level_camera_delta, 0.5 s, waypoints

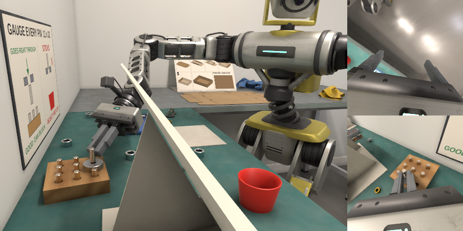R -163 225 498, -34 50 -80, -92 0 39, 10. L 505 136 316, 0 100 0, 71 0 -70, 110. Base. Camera 1096, 1 28 96, 100 -3 0

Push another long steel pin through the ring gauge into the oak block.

R500510501500500500491 B500500500
